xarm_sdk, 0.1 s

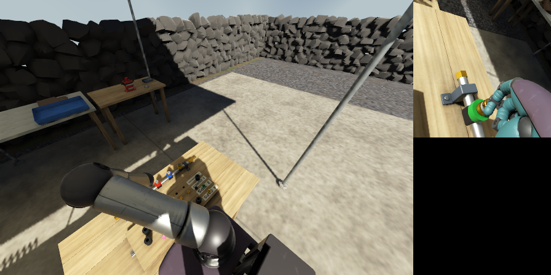R 522 138 74, 0 0 -100, 68 73 0, 19, tips 17 23 106, 17 71 108, 6 43 73, -10 40 65, -22 40 58. Base. Camera 0 95 887, 51 -53 -68, -72 -69 0
arm.set_servo_cartesian([522.2, 138.2, 74.2, 179.9, 0.1, 136.8])
arm.set_gripper_position(171)
arm.move_thumb(16.7, 22.8, 106.4)
arm.move_index(16.9, 70.8, 107.6)
arm.move_middle(6.4, 43.4, 73.5)
arm.move_ring(-10.3, 40.4, 65.0)
arm.move_little(-22.0, 40.2, 58.0)
base.move(0.0, 0.0, 0.0)

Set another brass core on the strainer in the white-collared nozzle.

arm.set_servo_cartesian([472.6, 105.5, 67.4, 180.0, 0.0, 136.8])
arm.set_gripper_position(169)
arm.move_thumb(16.3, 22.9, 106.2)
arm.move_index(16.8, 71.2, 107.7)
arm.move_middle(6.4, 43.7, 74.0)
arm.move_ring(-10.3, 40.4, 65.4)
arm.move_little(-21.4, 39.7, 58.7)
base.move(-0.2, 0.2, 0.0)
